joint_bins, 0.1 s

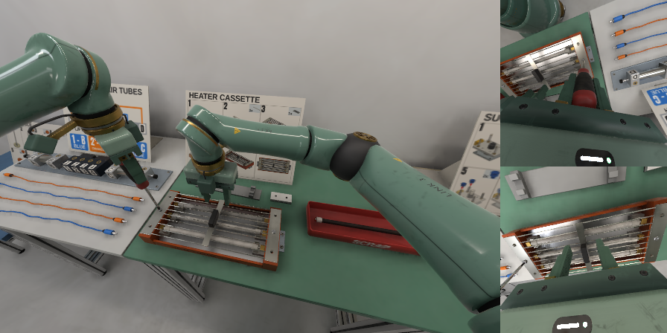R joints 91 5 -79 90 -142 123 58, 454 41 102, 0 1 -100, -30 -95 -1, 46. L joints 101 45 -74 106 147 -136 -117, 476 213 198, -1 0 -100, 77 64 0, 29. Torso joints 280. Base. Head -8 43. Camera 173 -11 471, 73 -10 -68, -13 -99 0

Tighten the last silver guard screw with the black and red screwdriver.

128 128 128 127 128 128 128 106 135 129 118 129 123 139 163 0 128 128 128 128 128 128
